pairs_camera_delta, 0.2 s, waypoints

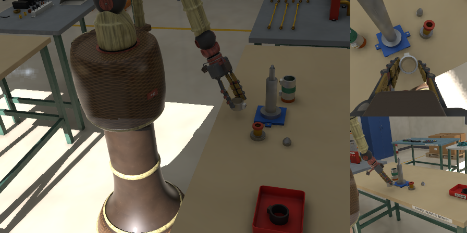R 250 -68 1704, 46 87 19, -64 47 -60, 54. Base. Camera 978, -9 -83 -55

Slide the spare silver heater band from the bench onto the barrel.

position x=+7 y=-48 z=-34 rotation rx=-0.1 ry=-0.5 rz=-0.2 grip=-11 | base forward=+0 left=+0 turn_left=+0.0
